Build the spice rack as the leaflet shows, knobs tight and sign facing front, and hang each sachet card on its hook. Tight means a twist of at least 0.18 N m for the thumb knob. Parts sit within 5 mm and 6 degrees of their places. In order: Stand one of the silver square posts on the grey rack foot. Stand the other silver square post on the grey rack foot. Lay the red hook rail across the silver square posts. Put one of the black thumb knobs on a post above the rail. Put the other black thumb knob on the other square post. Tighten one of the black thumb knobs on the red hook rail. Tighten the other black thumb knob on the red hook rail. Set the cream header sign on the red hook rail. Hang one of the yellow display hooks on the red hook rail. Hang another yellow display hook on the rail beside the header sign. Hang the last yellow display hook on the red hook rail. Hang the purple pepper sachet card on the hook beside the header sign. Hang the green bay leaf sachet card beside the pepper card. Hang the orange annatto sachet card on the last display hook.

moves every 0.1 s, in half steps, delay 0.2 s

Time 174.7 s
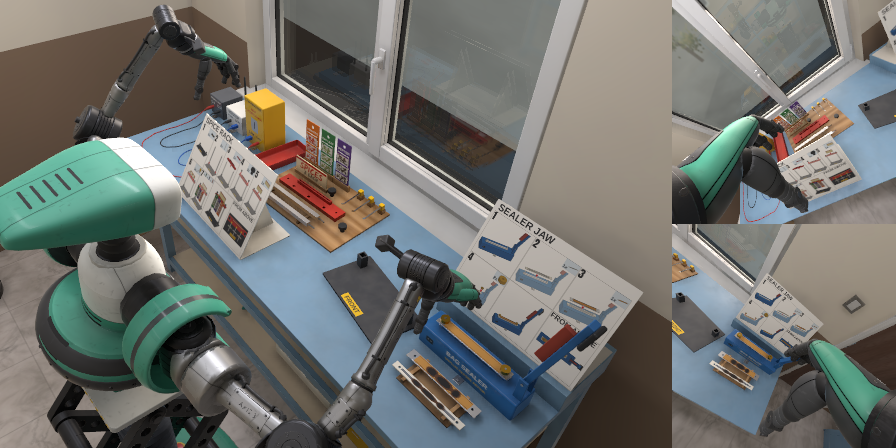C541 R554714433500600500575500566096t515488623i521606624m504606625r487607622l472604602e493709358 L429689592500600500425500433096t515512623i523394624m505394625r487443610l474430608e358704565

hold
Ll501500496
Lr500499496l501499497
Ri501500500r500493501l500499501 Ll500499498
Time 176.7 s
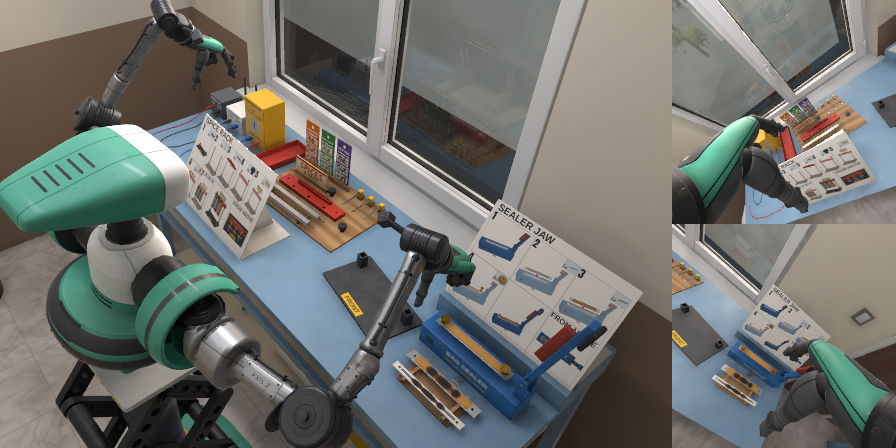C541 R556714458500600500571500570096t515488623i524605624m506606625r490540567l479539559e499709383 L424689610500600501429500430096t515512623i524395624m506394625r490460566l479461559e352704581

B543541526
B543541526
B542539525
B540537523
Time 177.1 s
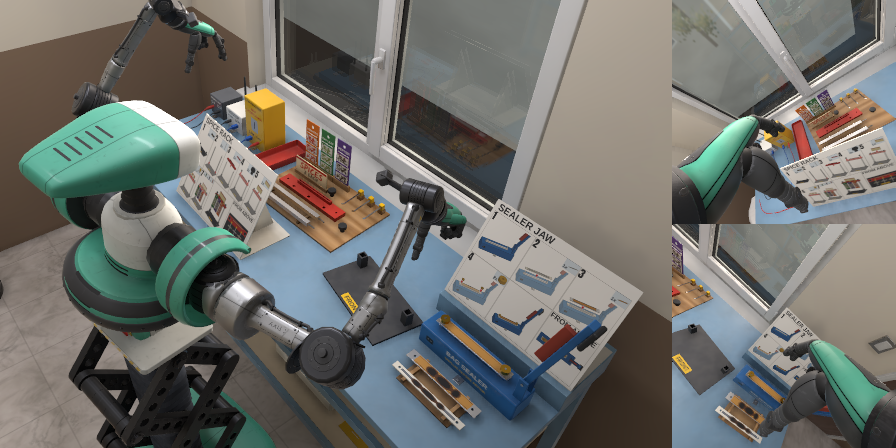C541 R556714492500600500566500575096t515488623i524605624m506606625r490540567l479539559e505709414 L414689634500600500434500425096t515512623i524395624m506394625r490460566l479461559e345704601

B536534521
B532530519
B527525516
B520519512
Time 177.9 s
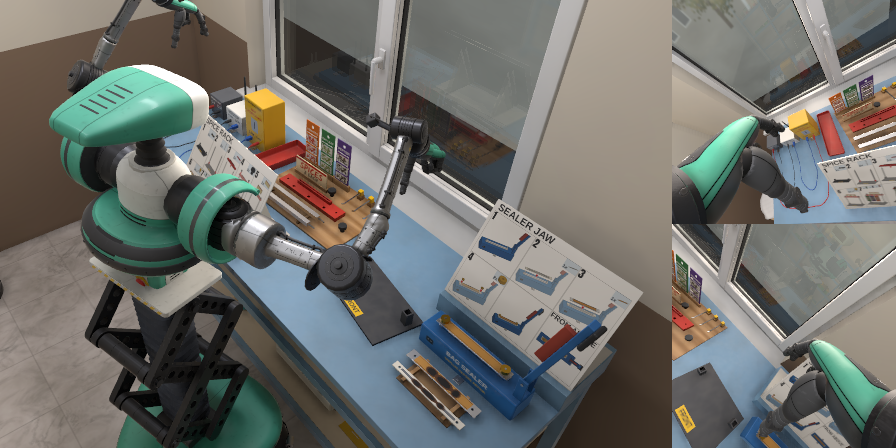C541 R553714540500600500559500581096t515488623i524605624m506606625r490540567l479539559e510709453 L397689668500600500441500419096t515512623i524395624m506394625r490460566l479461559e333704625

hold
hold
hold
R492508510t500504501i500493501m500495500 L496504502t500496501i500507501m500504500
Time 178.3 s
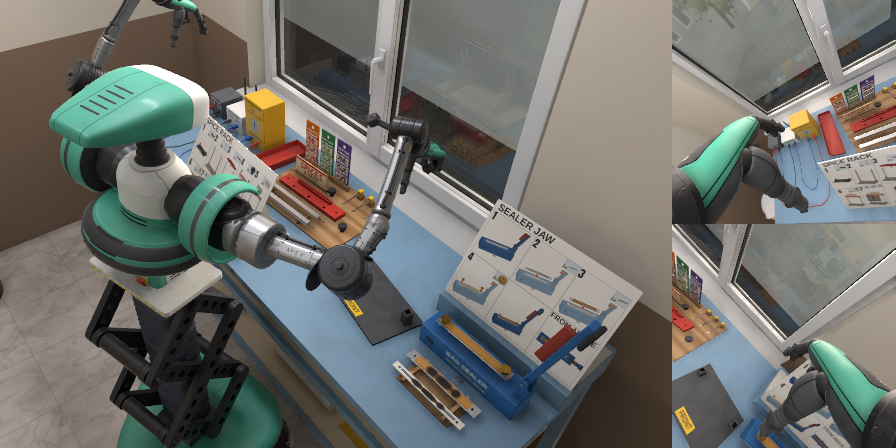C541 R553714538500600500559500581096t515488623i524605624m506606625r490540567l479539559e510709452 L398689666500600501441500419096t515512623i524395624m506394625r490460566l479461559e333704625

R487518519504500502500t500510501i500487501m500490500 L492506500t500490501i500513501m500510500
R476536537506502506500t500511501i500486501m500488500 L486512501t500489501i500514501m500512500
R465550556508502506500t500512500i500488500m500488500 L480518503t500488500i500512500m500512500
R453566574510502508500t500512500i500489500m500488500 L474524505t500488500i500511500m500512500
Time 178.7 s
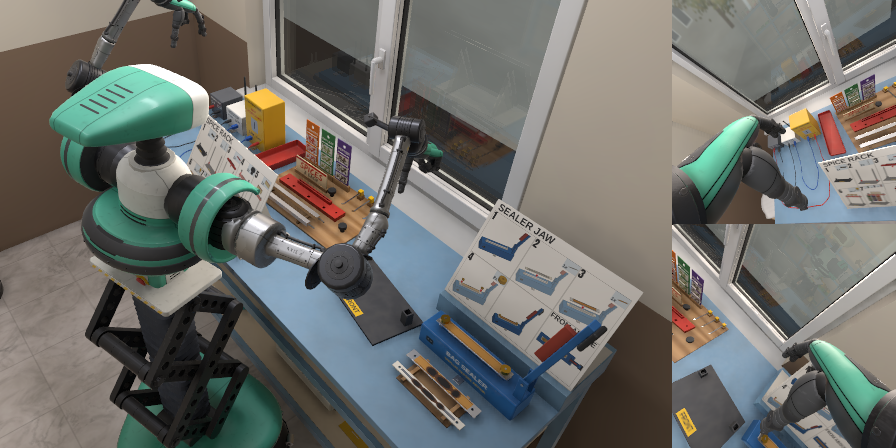C541 R551716542499600502559499581088t515494624i524595626m506600625r490540567l479539559e510709452 L397690667500600500441500419088t515506624i524405626m506400625r490460566l479461559e332705624

R448574584512502509500t500513500i500489500m500488500 L470528507t500487500i500511500m500512500
R446578589512504509500t500514500i500489500m500488500 L468528507t500486500i500510500m500512500
R446578587514504509500t500512500i500488500m500488500 L470528507i500505500m500510500
R444580587514502509500t500510500i500488500m501488500 L470528507t500497500i500504500m500505500
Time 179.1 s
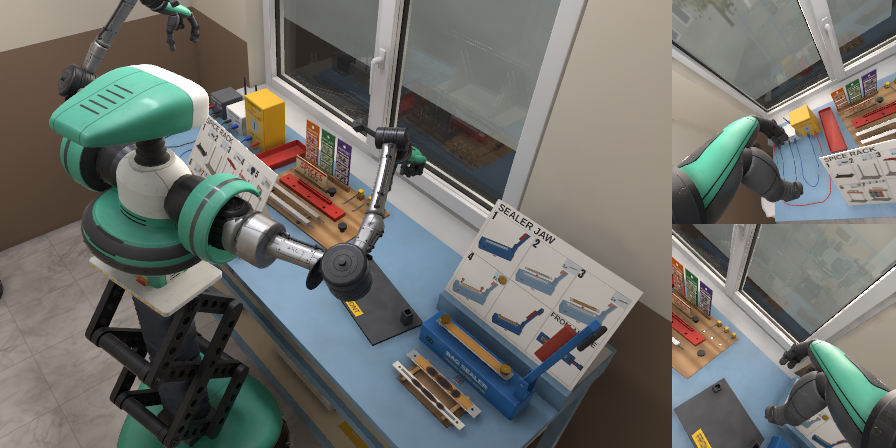C541 R542730557493599509560497580059t515509624i524582626m506585625r490540567l479539559e512711455 L391695668500600500441500419059t515491624i524418626m506415625r490460566l479461559e325708621

R444580587514502509500t500509500i500494500m501489500 L470528505t500498500m501503500
R444580587512504507500t500508500i500495500m500495500 L468528505t500493499i500506499m500504499r500500499
R446578587514504507500t500503500i500498500m500496500 L468530505500500502500t500499500i500501500m500501500
R446580589514502509500t500503500 L468530507t500494499i500503499m500504499
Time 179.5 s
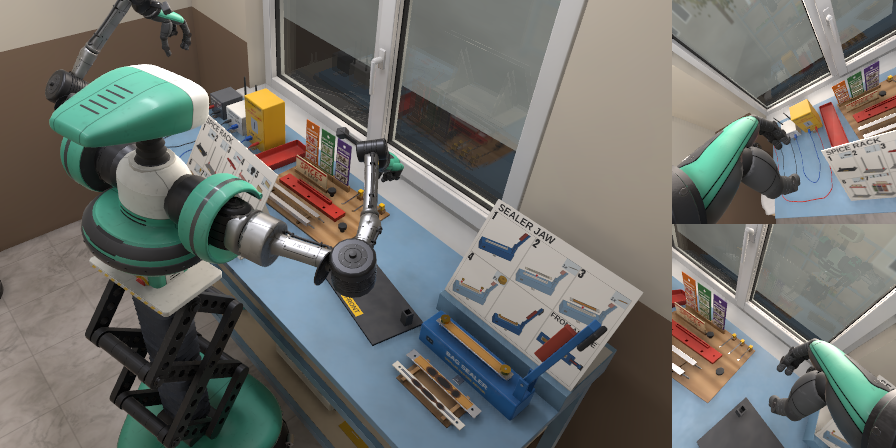C541 R530746575487597518562494578034t515522624i524570626m507570625r490540567l479539559e516716464 L385701669500600500441500419046t515484624i524424626m506423625r490460566l479461559e318710617

R446580589514502509500t500505499i499496499m500495499r500500499e515536565 L470528507t500502500i500497500m500499500
R446580587512504509500t500501500i500500499m500499500 L470528507i500498500
R446580587512504507500i500501500 L470528507t500503501
R446580587514504507500 L472526505
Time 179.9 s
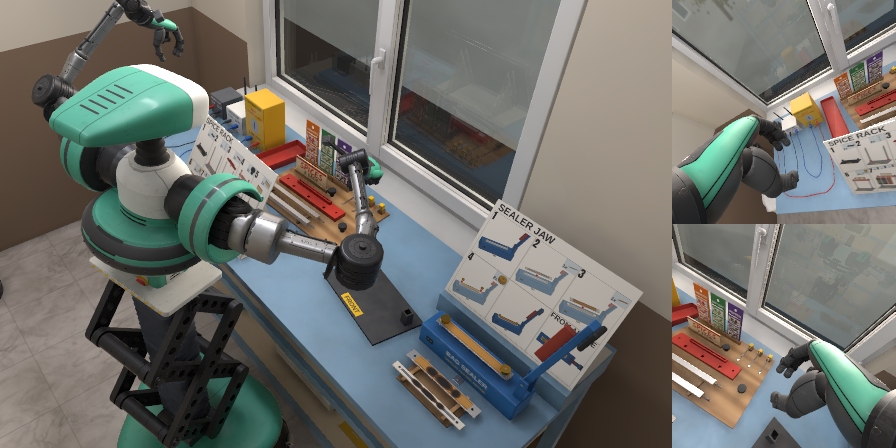C541 R518762593480594527564492576025t515527624i523566625m506567625r490540566l479539559e519724477 L379707671499600500441500419040t515480624i524425625m506425625r490460566l479461559e311711612

R446582587514504507500 L476522503
R446582585514504507500 L482516503
R444582583514504507500 L490510502
R441584577512504507500
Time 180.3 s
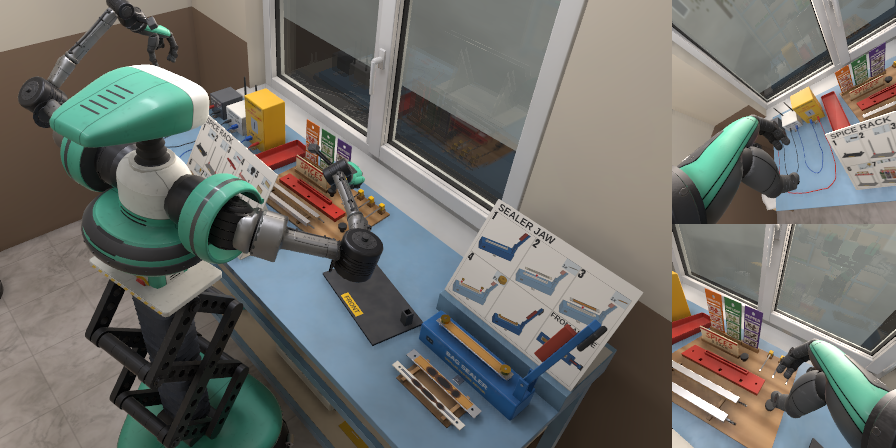C541 R506778611475590535566489574027t515526624i524568625m506567625r490540566l479539559e517736493 L374712672499600500441500419044t515483625i524424625m506424625r490460566l479461559e305710607

R441586569512504509500 L498500500
R439586563512504507500e453564556 L498498500
R437586557512504507500e446564553
R440578551512504505500e444560547
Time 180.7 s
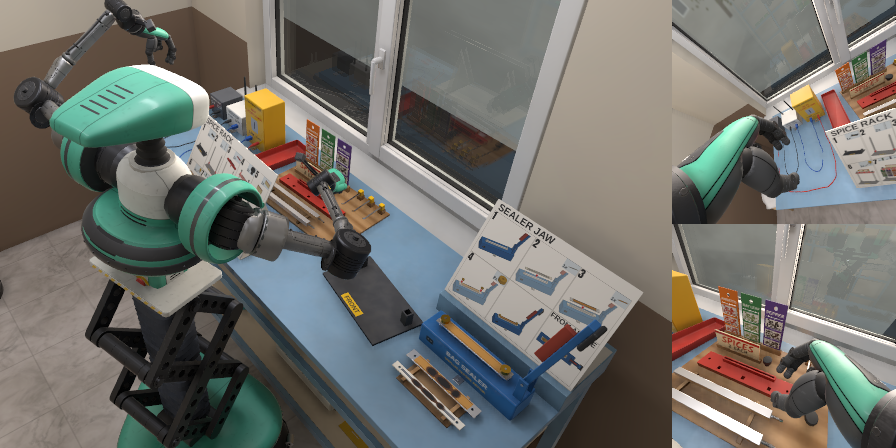C541 R494795626470585543569488572028t515526624i524568625m506567625r490540566l479539559e509749506 L373713672499600500441499419044t515483625i524424625m506424625r490460566l479461559e305710606

R450570542510504506500
R466550534508502504500
R479532521504502502500
R492514510
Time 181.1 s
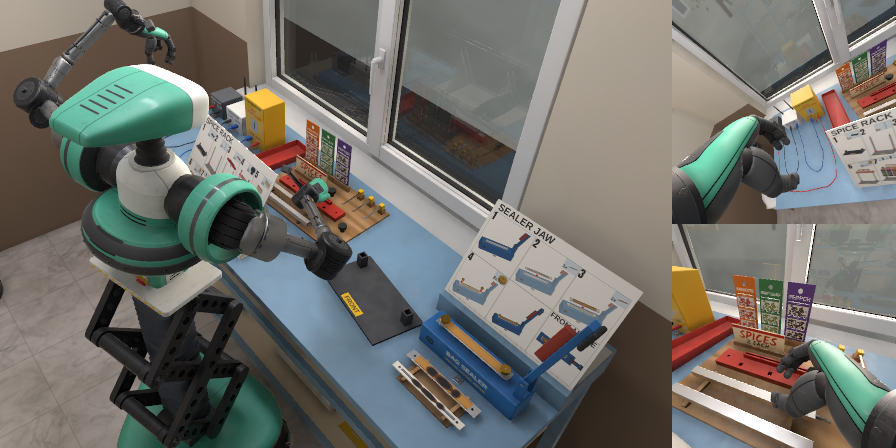C541 R482810637466580550570486570028t515526624i524568625m506567625r490540566l479539559e499760514 L373713672499600500441499419044t515483625i524424625m506424625r490460566l479461559e305710606

R500504502502502500500
hold
hold
hold
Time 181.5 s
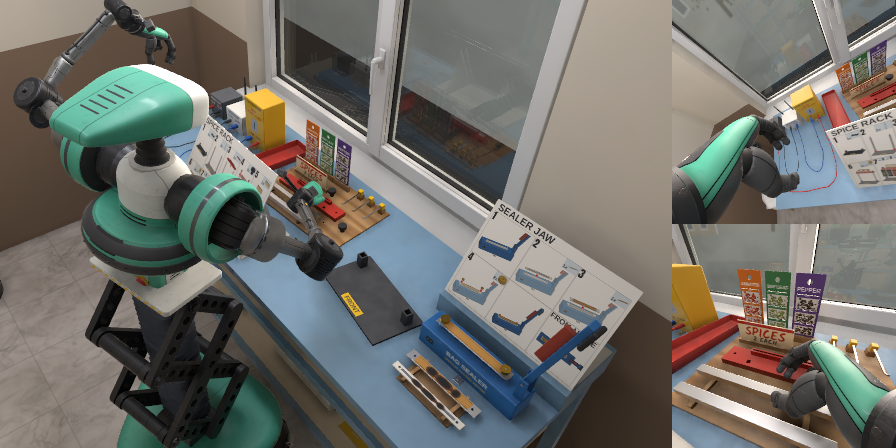C541 R480813639466578552571485569028t515526624i524568625m506567625r490540566l479539559e497761515 L373713672499600500441500419044t515483625i524424625m506424625r490460566l479461559e305710606

hold
R496512500t500505500i500495500m500495500
R492526498
R490534498500502500500t500505500i500494500m500495500
R494532500t500504500i500494500m500495500
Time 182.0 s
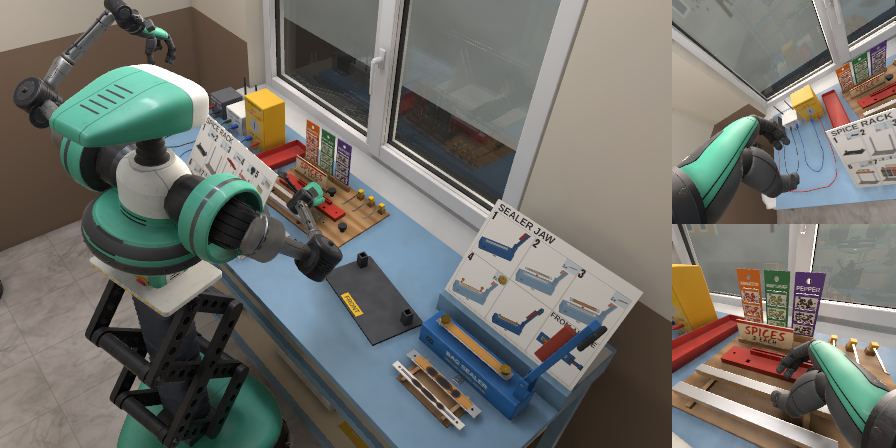C541 R479815639466579552571485569021t515529624i524565626m506564625r490540566l479539559e496763515 L373713672499600500441500419044t515483625i524424625m506424625r490460566l479461559e305710606

R496524500t500504500i500494500m500495500
R500514500t500504500i500494500m500495500
R500506498t500501500i500498500m500499500
R500504498t500510497i499494498m499496498r500500499l500500499
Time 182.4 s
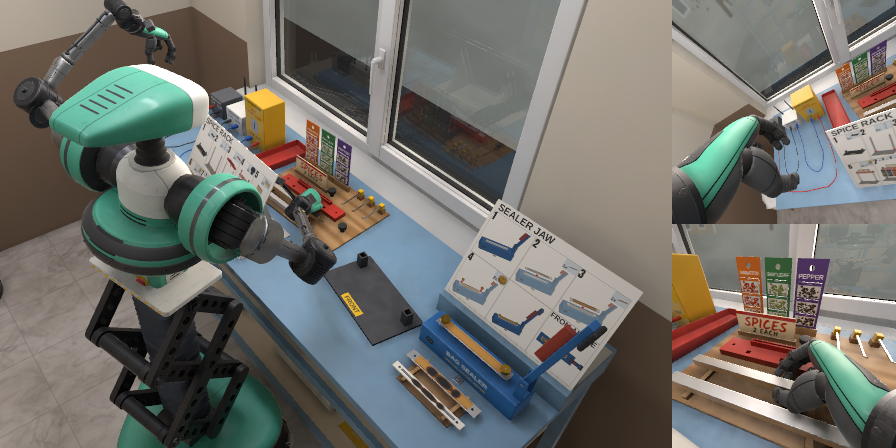C541 R478820639467578552572485568014t515532625i524560626m507559626r490540566l479539559e493765515 L373713672499600500441500419044t515483625i524424625m506424625r490460566l479461559e305710606

Rt501519493i498489496m499492496r500500497l500500497
R500500500t502526490i497486494m499488494
R500494500i497486494r500500497
R500484500t502525490i497485494m500488494r500500497l501500498
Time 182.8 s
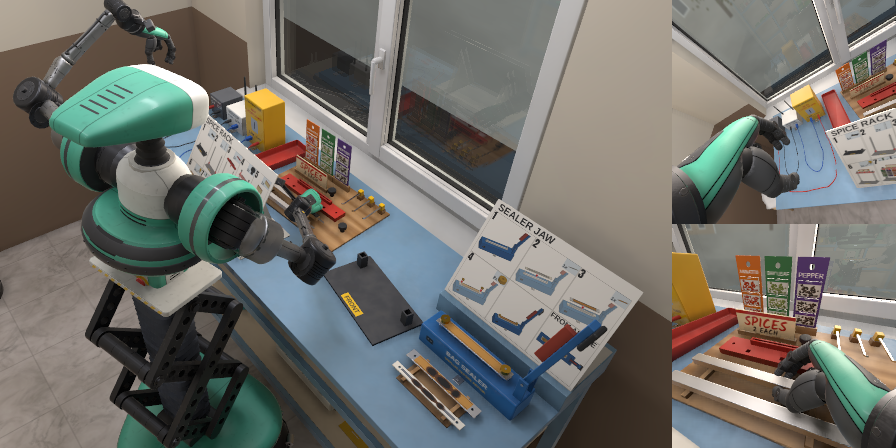C541 R478820639467579552572485568011t516533624i524560626m506559625r490540564l479539557e493765515 L373713672499600500441500419044t515483625i524424625m506424625r490460566l479461559e305710606

R500466500l501501498
R500454500r500500497l501501498e522482497
R500450500r500500497l500500498e522478499
R500458500e518482499
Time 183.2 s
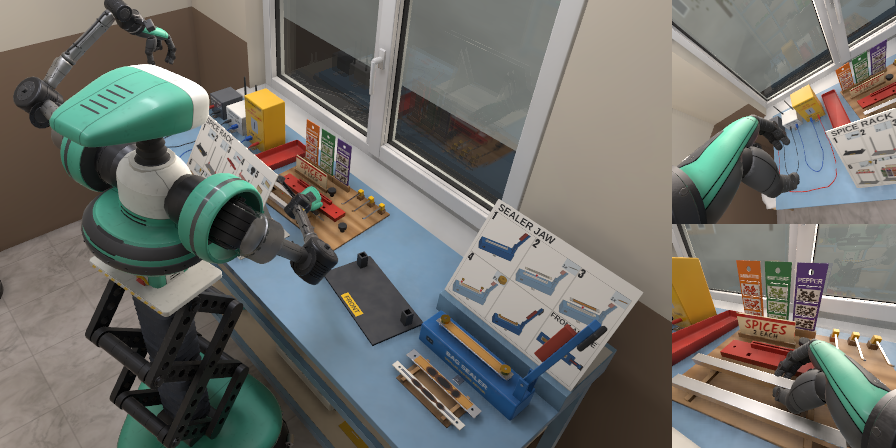C541 R478815639467579552572485568011t515533624i524558625m507558625r491540561l479540555e495763515 L373713672499600500441499419044t515483625i524424625m506424625r490460566l479461559e305710606

R500472502t503526489i497487495m498489495r499501497l500500498
R500490500
hold
Rr500501499l500501499
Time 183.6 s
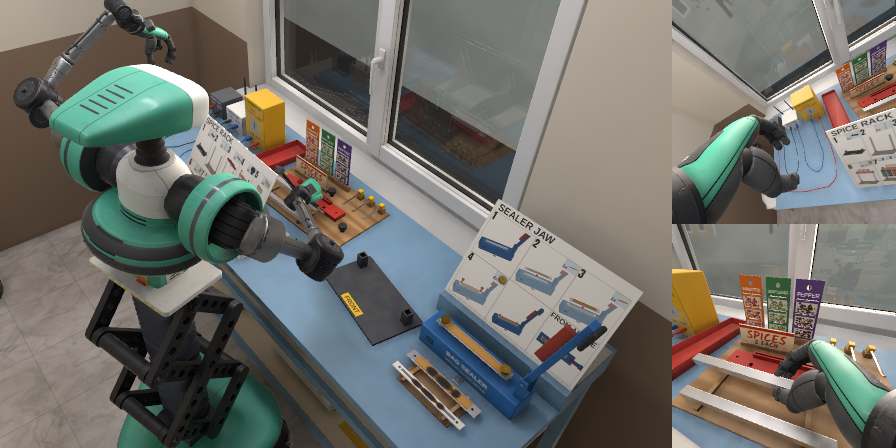C541 R478809639467579552572485568011t515533624i523559625m506558625r490541558l479540552e497761514 L373713672499600500441499419044t515483625i524424625m506424625r490460566l479461559e305710606

R502498500
R512492495500496496500
R524484491500494490500t503526490r500501499l500501499
R545470484499488480500
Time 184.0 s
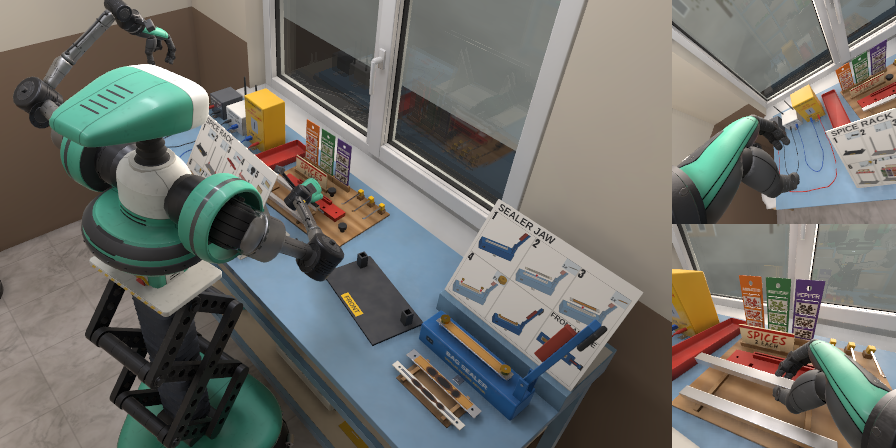C541 R479809638467579552571485569010t515533624i523559625m506558625r490541557l478541552e498760514 L373713672499600500441499419044t515483625i524424625m506424625r490460566l479461559e305710606

R563458475497482470500
R583446466496476462500
R590442458494472456500e562420461
R590438446494470454500e558416449
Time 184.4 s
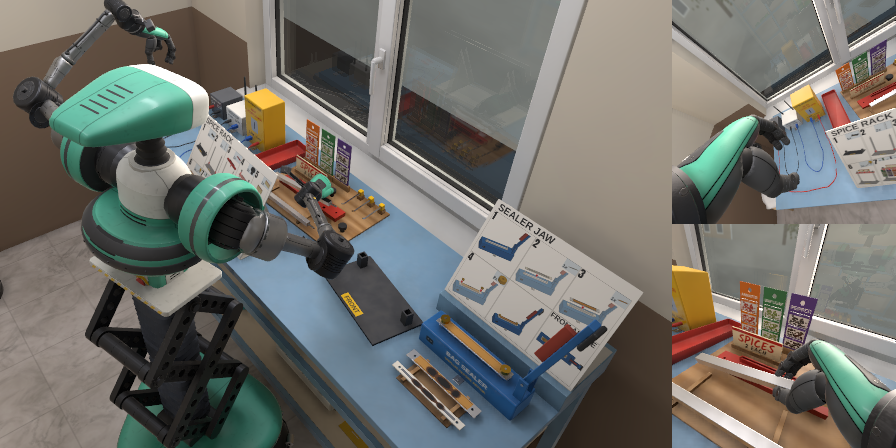C541 R491802634478585547558473577011t515533624i523559625m506558625r490542556l478542551e506752509 L373713672499600500441500419044t515483625i524424625m506424625r490460566l479461559e305710606

R581438434496470452500e549418438
R570442419496470454500
R564446409494472454500
R558448401494472454500
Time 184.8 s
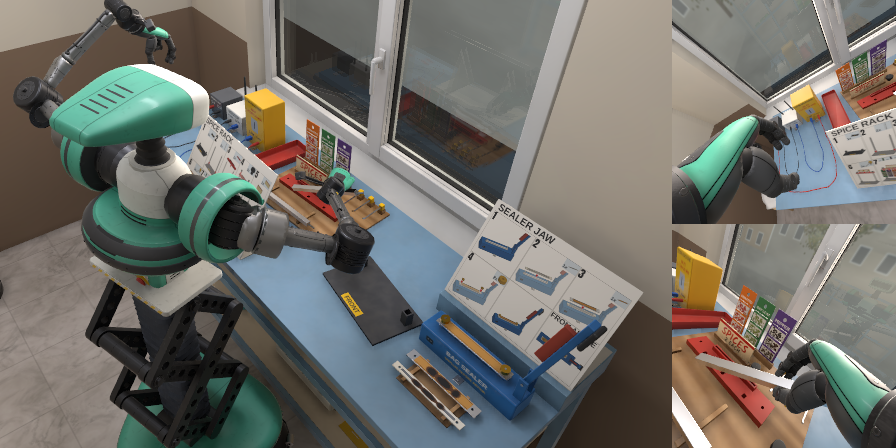C541 R509790621499591542530461587011t515533624i523559625m506558625r490542556l478542551e517736497 L373713672499600500441499419044t515483625i524424625m506424625r490460566l479461559e305709606

R555448399494470452500
R555450397494470452500
R553450399494470454500
R546456410494474460500
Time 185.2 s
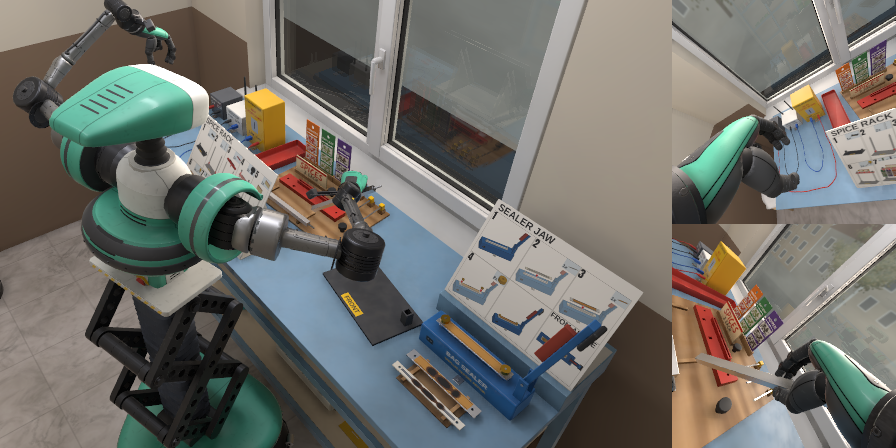C541 R522780600521589540498459591011t515533624i523559625m506558625r490542556l478542551e519723477 L373713672499600500441499419044t515483625i524424625m506424625r490460566l479461559e305709606

R540462422496478466500
R537468428497480468500
R537472434497480470500
R535476438495480472500
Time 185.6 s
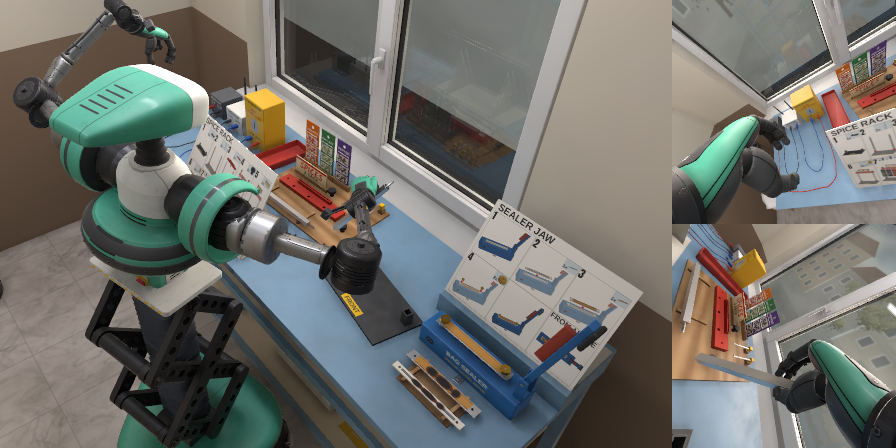C541 R531771583537582543473465590011t515533624i523559625m506558625r490542556l478542551e514715460 L373713672499600500441499419044t515483625i524424625m506424625r490460566l479461559e305709606

R531482442497482474500
R526492451497486476500
R518500463497490482500e479508471
R511506479498494490500e487508487
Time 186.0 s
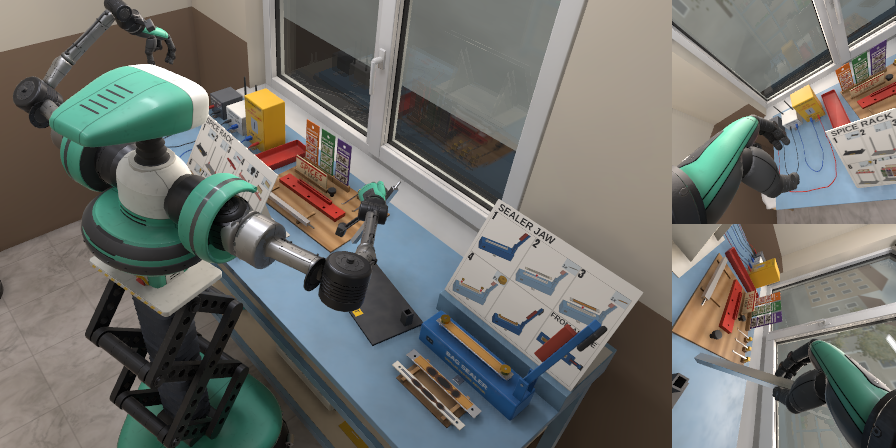C541 R538768572547575546457474586011t515533624i523559625m506558625r490542556l478542551e508715450 L373713672499600500441500419044t515483625i524424625m506424625r490460566l479461559e305709606

R504508494e496506498
R502504500e500500500
hold
hold
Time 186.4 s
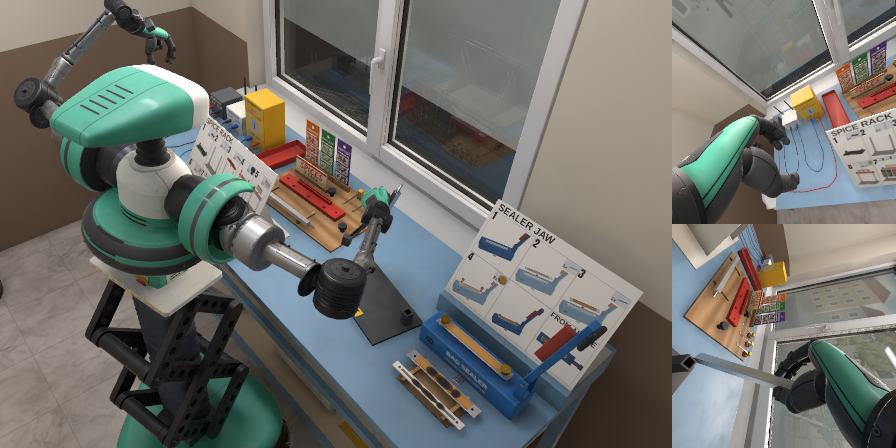C541 R540769569549573547454476585011t515533624i523559625m506558625r490542556l478542551e507716448 L373713672499600500441500419044t515483625i524424625m506424625r490460566l479461559e305710606

hold
hold
R500500500500498500500
R500504500500496500500
R500506500498494500500
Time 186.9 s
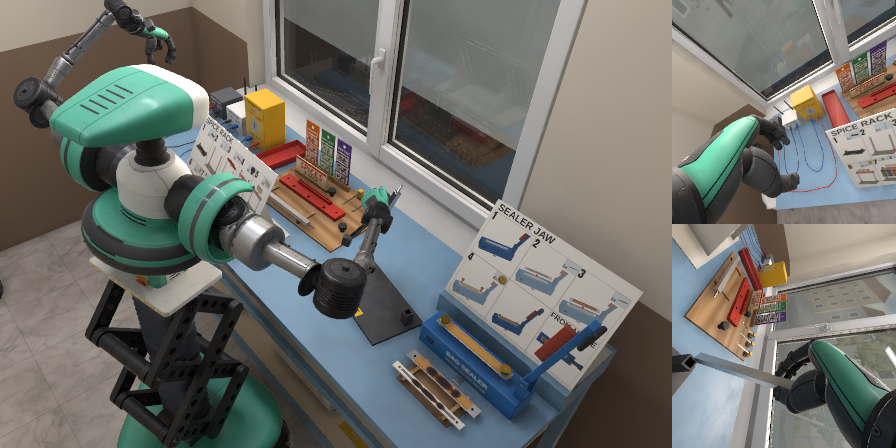C541 R540769569549573547453476585011t515533624i523559625m506558625r490542556l478542551e507716448 L373713672499600500441499419044t515483625i524424625m506424625r490460566l479461559e305710606

R500508500498492500500t502526489m500490496r499501500
R502510500498490500500
R502510500500490500500
R502510498
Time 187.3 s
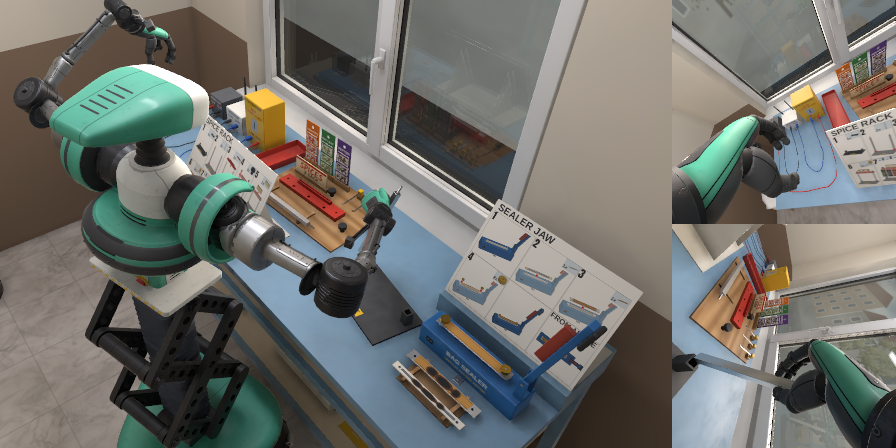C541 R540771569546574549449477583011t515533624i523559625m506558625r490543556l478542551e508716449 L373713672499600500441500419044t515483625i524424625m506424625r490460566l479461559e305710606

R504506498
R508506496
R510506496
R512506495
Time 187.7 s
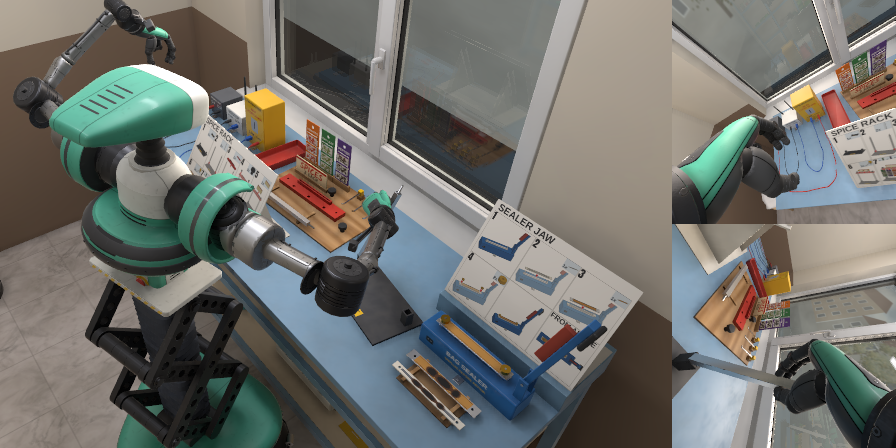C541 R541772569545574550447477581010t514533624i523559625m507558625r489543556l478542551e508716450 L373713672499600500441500419044t515483625i524424625m506424625r490460566l479461559e305710606

R508506498498500498500
hold
R496502500498500496500
R490502500496500492500
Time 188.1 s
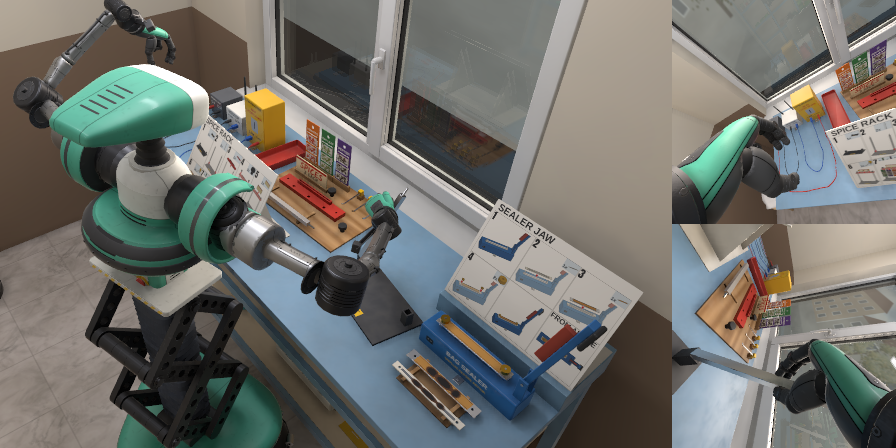C541 R543772569546574550447478582010t514533624i523559625m507558625r489543556l478542551e508716450 L373713672499600500441500419044t515483625i524424625m506424625r490460566l479461559e305710606

R486502503496500492500
R486502503496500492500
R488504503498500492500
R488504503498500492500
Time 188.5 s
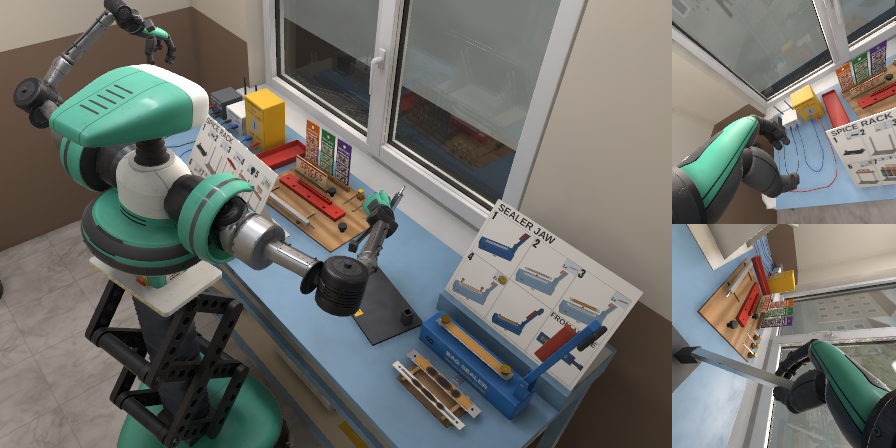C541 R541772569549572549445482582010t514533624i523559625m507558625r489543556l478542551e508716450 L373713672499600500441500419044t515483625i524424625m506424625r490460566l479461559e305710606

R486504503496500492500
R486504505496500492500
R486506503496500494500
R486506503496500494500t503526490m499489495
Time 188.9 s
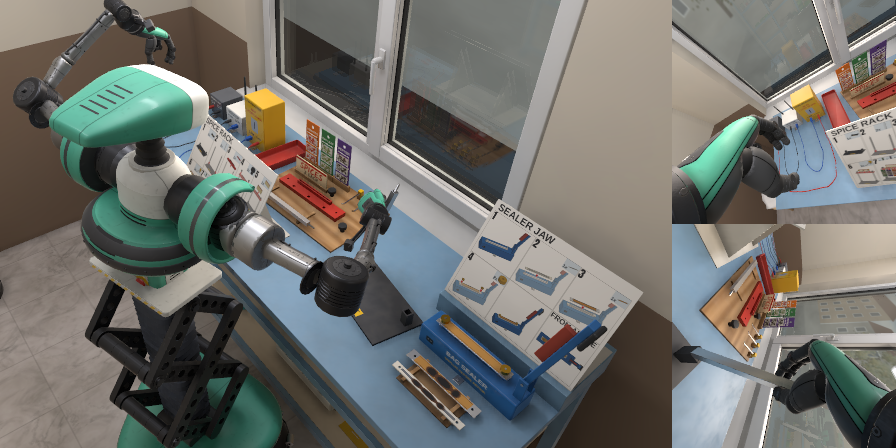C541 R538771570553570548445486582010t514533624i523559625m507558625r489543556l478542551e508716450 L373713672499600500441500419044t515483625i524424625m506424625r490460566l479461559e305710606

R488506503496500492500
R488506503496500492500
R488508503496500494500
R488508503498500494500
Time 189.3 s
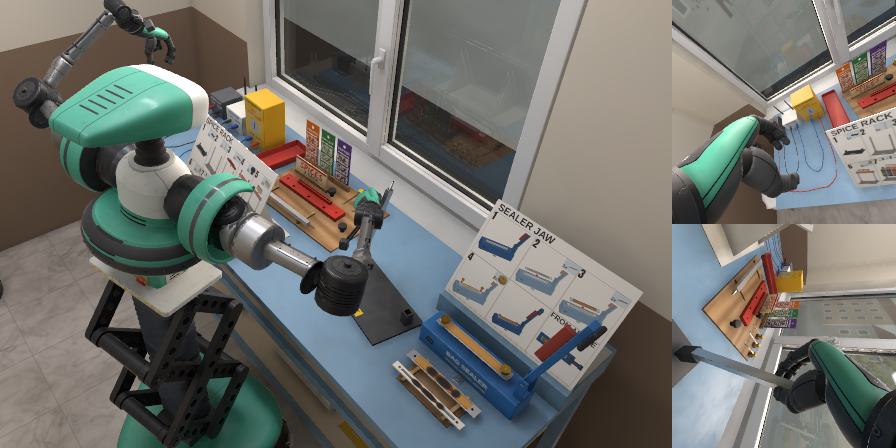C541 R536771571557568546444491582010t514533624i523559625m506558625r489543556l478542551e508716450 L372713672499600500441500419044t515483625i524424625m506424625r490460566l479461559e305710606

R500500500500500500500
hold
hold
hold
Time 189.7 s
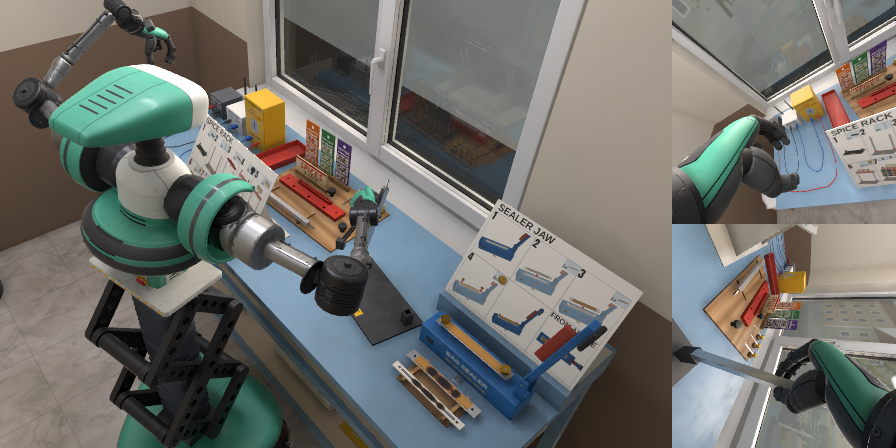C541 R535771571558568546444491582010t514533624i523559625m506558625r489543556l478542551e508716450 L373713672499600500441500419044t515483625i524424625m506424625r490460566l479461559e305710606

hold
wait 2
R502498500
R502494500
R506490498502502504500
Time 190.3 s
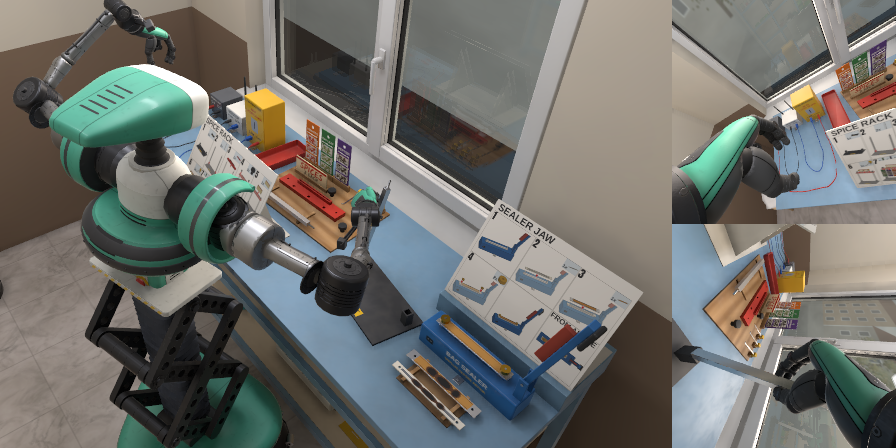C541 R535771571557568546444491582011t514533624i523559625m506558625r489543556l478542551e508716450 L373713672499600500441500419044t515483625i524424625m506424625r490460566l479461559e305710606

R510488496506504506500
R516492493508504510500
R518498491511504512500
R516500493511506512500t504526489i499487495m499488494
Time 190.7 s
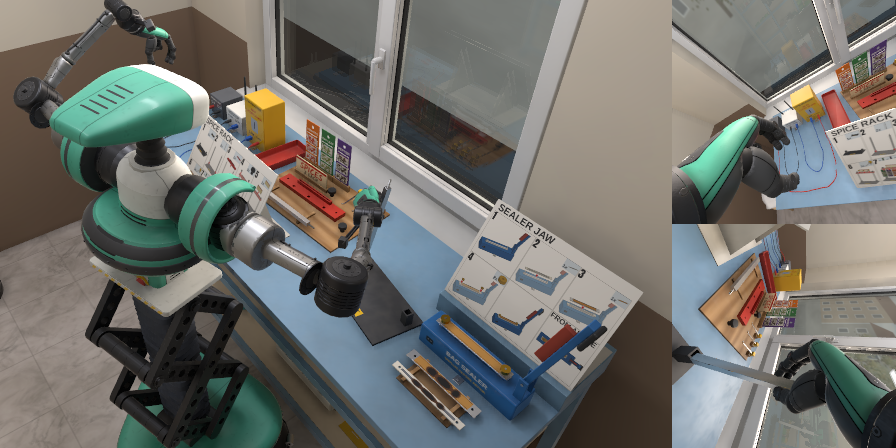C541 R537769570556568547446487583010t514533624i523559625m506558625r489543556l478542551e507716449 L373713672499600500441500419044t515483625i524424625m506424625r490460566l479461559e305710606

R512500493508504508500
R506498498504502504500
hold
R500498500
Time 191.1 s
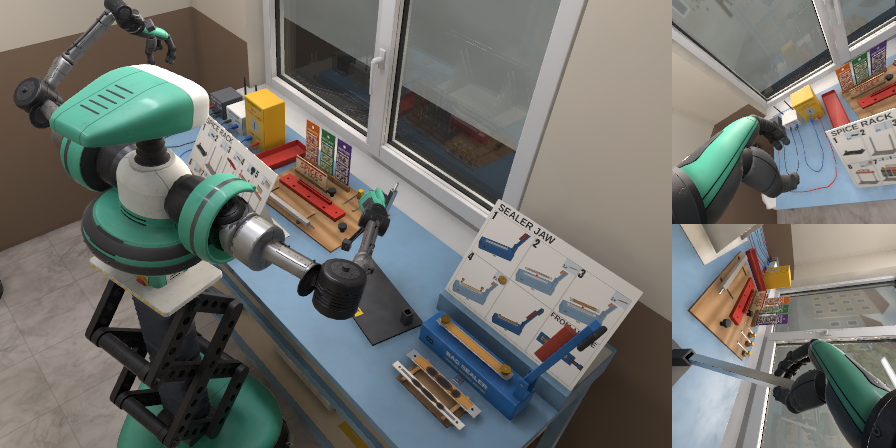C541 R540769569553569550449479584010t514533624i525558625m506558625r489543556l478542551e507716448 L373713672499600500441500419044t515483625i524424625m506424625r490460566l479461559e305710606

hold
hold
hold
R500500500500500502500
R500504500502500504500t505526490i497488496
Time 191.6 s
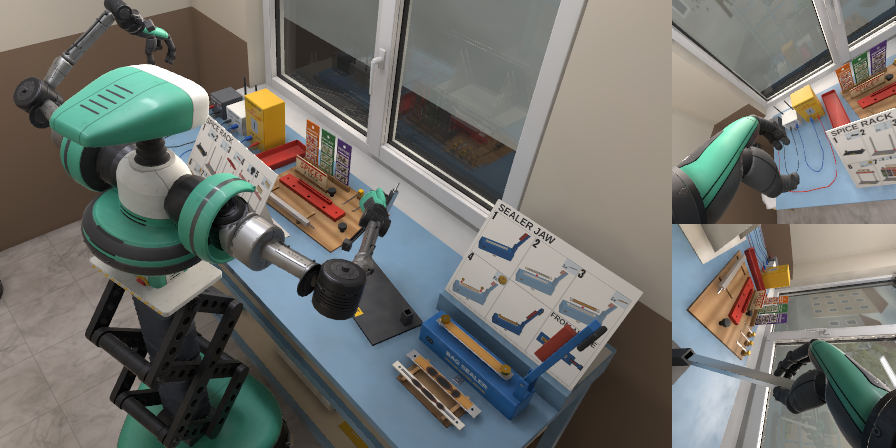C541 R540769569553569550449479584010t515533624i525558625m506558625r489543556l478542551e507716448 L373713672499600500441500419044t515483625i524424625m506424625r490460566l479461559e305710606

R500508500502500506500
R502510500502500508500
R502510500502500510500
R504508498
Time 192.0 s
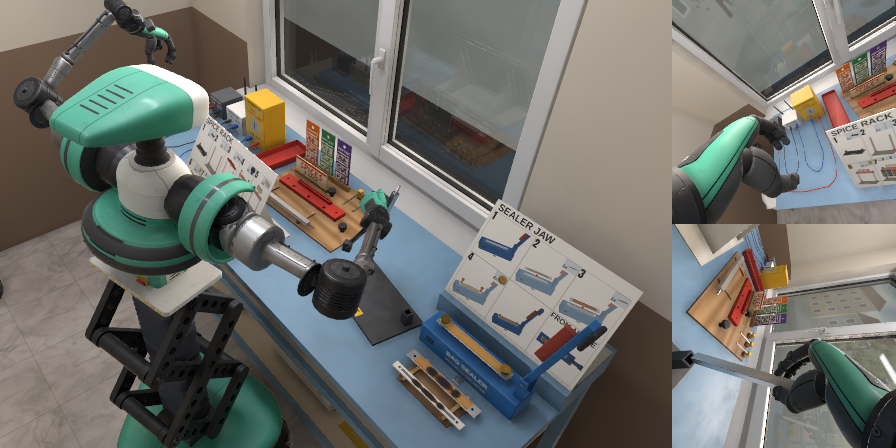C541 R540771569550570550450476583011t515533624i524559626m506558625r489543556l478542551e507716448 L373713672499600500441500419044t515483625i524424625m506424625r490460566l479461559e305710606

R504508498502500504500
R508504498
R510504496
R512504495
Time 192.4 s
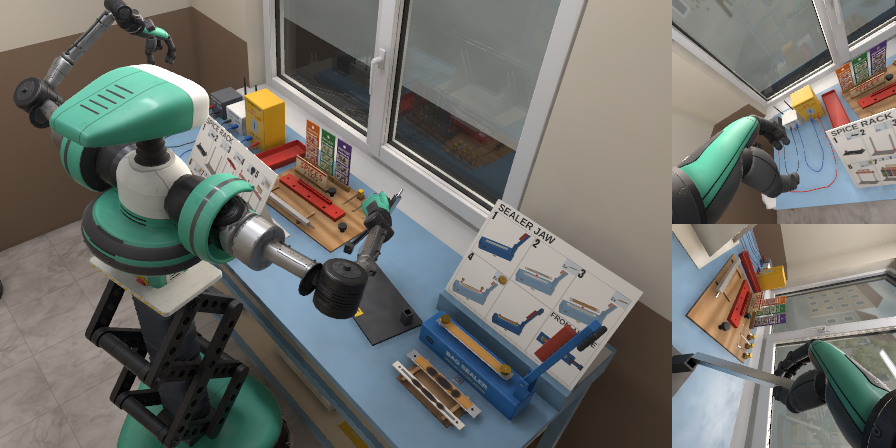C541 R541772569548571551451473583011t515533624i524559626m506558625r489543556l478542551e507717449 L373713672499600500441500419044t515483625i524424625m506424625r490460566l479461559e305710606

R510502496
R504502500498500496500
R496500500498502494500
R490500502498500492500
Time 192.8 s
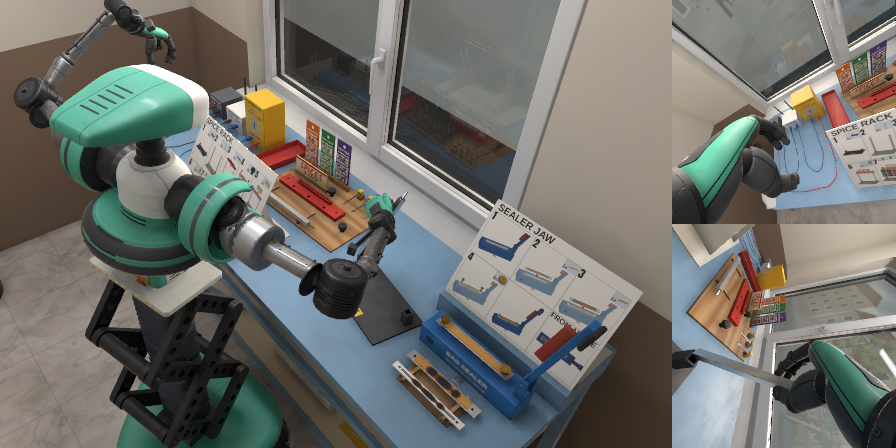C541 R543773568548571551451473583011t516533624i524559626m506558625r489543556l478542551e507717449 L373713672499600500441500419044t515483625i524424625m506424625r490460566l479461559e305710606

R488500503498500492500
R488500505498500492500
R488500505498500492500
R488502505498500492500
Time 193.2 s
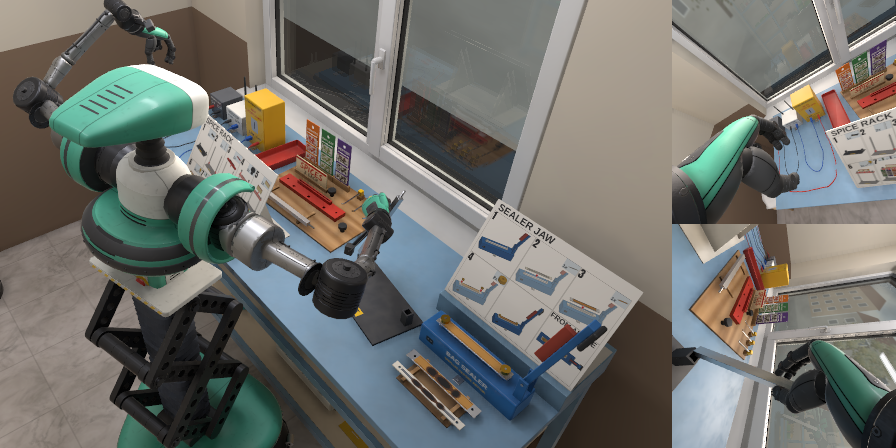C541 R541772569552569550450477584011t516533624i524559626m506558625r489543556l478542551e507716449 L373713672499600500441500419044t515483625i524424625m506424625r490460566l479461559e305710606

R488502503496500492500
R486502505496500492500
R486504505498500494500
R486504505498500494500
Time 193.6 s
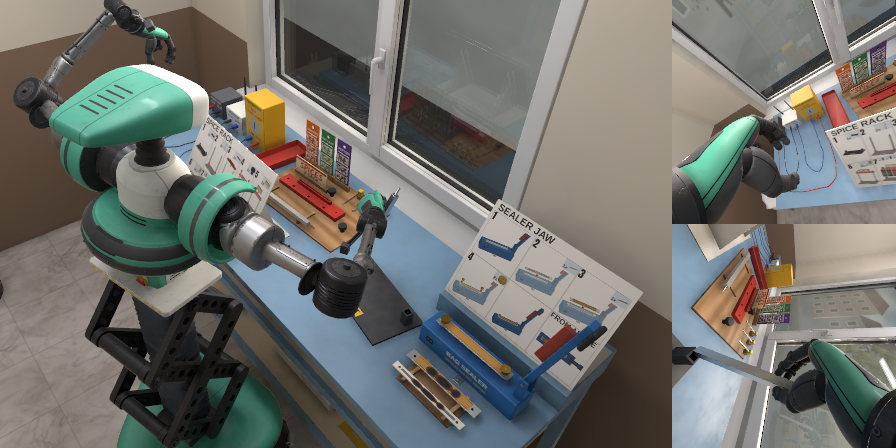C541 R538772570556567549449482584010t516533624i524559626m506558625r489543556l478542551e507716449 L373713672499600500441500419044t515483625i524424625m506424625r490460566l479461559e305710606

R488504503496500494500
R488506503496500492500
R488508505498500492500
R488508503498500494500
